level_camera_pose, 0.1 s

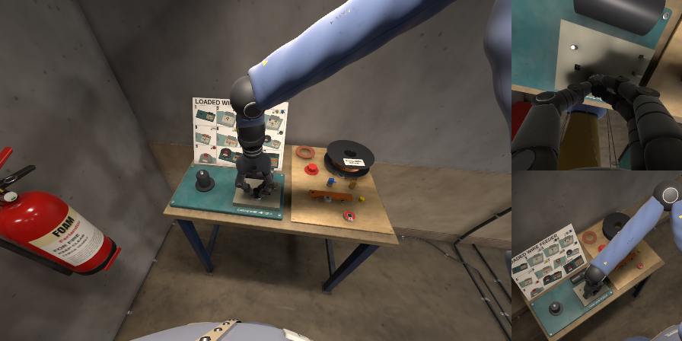R -2 537 436, 5 100 0, 100 -5 6, 14, tips 0 -19 176, 15 17 178, -15 18 178. Camera 613, 0 71 71, 100 0 0
R500634359505600500600495506014t500500500i500500500m500500500

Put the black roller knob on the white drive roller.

R500634360505600498593494463000t500515494i500491497m500486494
